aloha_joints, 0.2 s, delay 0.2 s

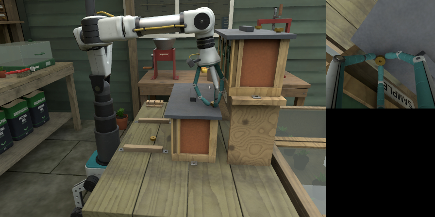R joints 109 65 -104 61 -84 84 74, 628 -542 209, 17 0 -98, -20 98 -4, 28, tips 0 -21 198, 18 9 198, -18 11 198. Torso joints 337. Base. Camera 525 -1364 500, -10 93 -36, 100 9 -2
[1.903, 1.140, -1.812, 1.066, -1.469, 1.466, 1.285, 0.16, 0.000, -0.021, 0.198, 0.018, 0.009, 0.198, -0.018, 0.011, 0.198, 0.337, 0.000, 0.000, 0.000]

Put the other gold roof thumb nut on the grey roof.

[1.988, 1.212, -1.790, 1.202, -1.504, 1.558, 1.288, 0.19, 0.000, -0.023, 0.199, 0.020, 0.011, 0.198, -0.021, 0.012, 0.199, 0.337, 0.000, 0.000, 0.000]
